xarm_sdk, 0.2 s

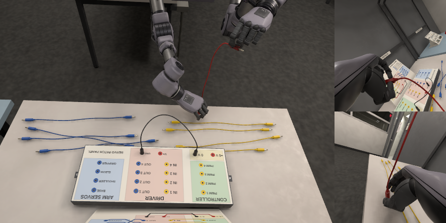R 658 17 41, -14 35 -93, 49 84 24, 24, tips 15 27 124, 22 66 125, 5 66 125, -12 66 121, -32 66 110. L 709 65 411, 40 -35 -85, -69 50 -53, 0, tips 15 -35 108, 22 -55 109, 5 -45 63, -12 -43 55, -28 -40 51. Base. Camera 1286 -153 839, -61 3 -79, -1 100 4
right.set_servo_cartesian([657.8, 17.5, 41.2, 165.5, -16.8, 154.0])
right.set_gripper_position(212)
right.move_thumb(15.4, 27.0, 124.2)
right.move_index(22.1, 65.8, 125.3)
right.move_middle(5.0, 66.2, 125.2)
right.move_ring(-12.5, 66.2, 121.3)
right.move_little(-32.0, 65.9, 109.7)
left.set_servo_cartesian([709.0, 64.9, 411.1, -148.2, -2.5, -127.3])
left.set_gripper_position(1)
left.move_thumb(14.9, -34.8, 108.4)
left.move_index(21.6, -55.3, 109.2)
left.move_middle(5.0, -44.6, 62.8)
left.move_ring(-11.8, -43.5, 55.3)
left.move_little(-27.7, -40.0, 50.6)
base.move(0.0, 0.0, 0.0)

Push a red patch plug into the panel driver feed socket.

right.set_servo_cartesian([657.9, 17.4, 41.2, 165.5, -16.9, 154.1])
right.set_gripper_position(144)
right.move_thumb(15.4, 30.1, 124.2)
right.move_index(22.1, 60.8, 125.3)
right.move_middle(5.0, 61.2, 125.2)
right.move_ring(-12.6, 63.1, 121.3)
right.move_little(-31.0, 59.8, 109.7)
left.set_servo_cartesian([709.0, 65.0, 411.2, -148.2, -2.5, -127.3])
left.set_gripper_position(2)
left.move_thumb(18.0, -48.9, 102.4)
left.move_index(20.6, -40.3, 97.2)
left.move_middle(5.0, -44.6, 62.7)
left.move_ring(-11.6, -43.5, 55.2)
left.move_little(-27.3, -39.3, 51.1)
base.move(0.0, -0.2, 0.0)
